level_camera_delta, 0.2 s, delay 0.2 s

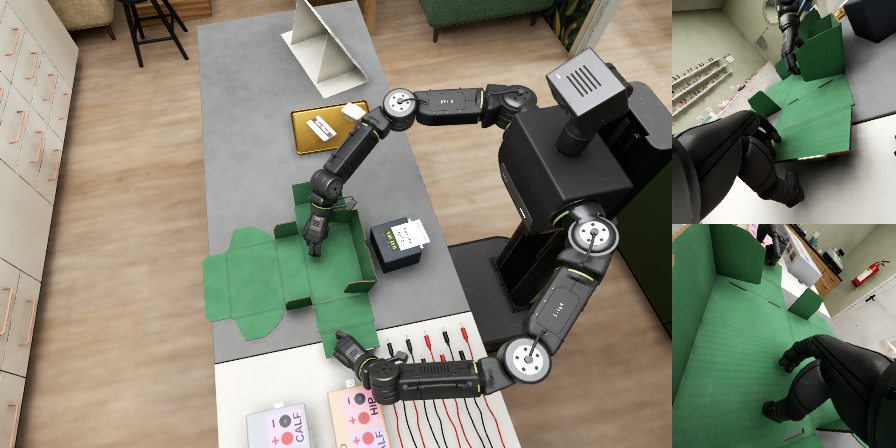R -96 1142 592, 0 100 0, -39 -1 -92, 48, tips 12 7 104, 19 69 105, 5 67 104, -8 34 54, -18 33 49. L -19 1144 288, -16 97 19, 66 25 -71, 25, tips 14 -13 90, 13 -66 91, 5 -36 62, -8 -33 56, -18 -33 50. Base. Camera 1156, -4 86 50, 100 4 0

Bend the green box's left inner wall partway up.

R501516501500500499499t501502501i500500500m500502501r500500499l500500500 L499500518500500499480t501484496i502516495m500500497r500500497l500500498 B500500500
